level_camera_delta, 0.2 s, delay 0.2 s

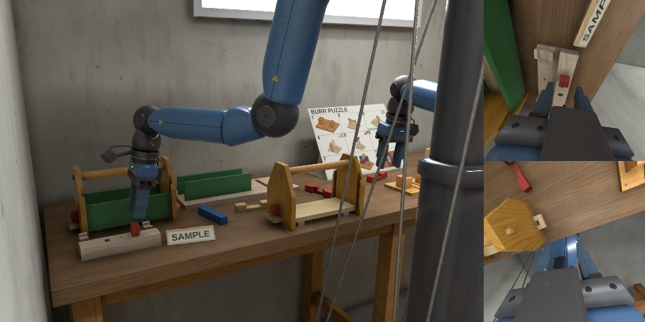R 437 300 1166, -7 99 12, 95 3 30, 46. L -259 359 936, -17 98 -9, 45 0 -89, 42. Base. Camera 457, 0 24 97, 100 0 0

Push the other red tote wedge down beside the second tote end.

R501500500500500500500 L499506501500500501500 B500500500
